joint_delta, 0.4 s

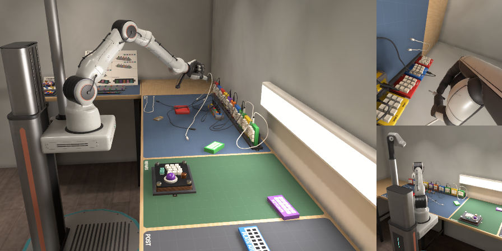R joints -41 42 85 -7 -24 -59, 740 569 197, 92 12 -36, -12 99 1, 0, tips 25 54 155, 26 76 157, 9 64 89, -15 61 79, -31 60 72. Torso joints 498. Base. Camera 362 -1499 659, 11 93 -35, 99 -12 1

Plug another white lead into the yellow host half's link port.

R551606386518467490501t505531479i506473481m500500500r500500500l501500500 B500500500
